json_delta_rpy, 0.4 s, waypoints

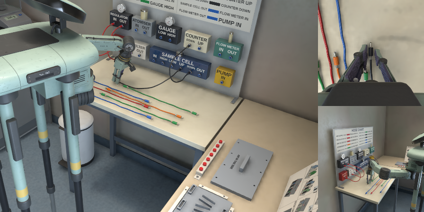R 631 232 24, -7 28 -96, 97 23 0, 20. Base. Camera -470 -1130 984, 62 57 -54, 71 -70 8

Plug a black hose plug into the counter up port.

{"arm": {"position": {"x": 0.0, "y": 0.0, "z": -2.0}, "rotation": {"roll": 0.2, "pitch": -0.4, "yaw": -0.2}, "grip": 0.00}, "base": {"forward": -0.2, "left": -0.1, "turn_left": 0.0}}
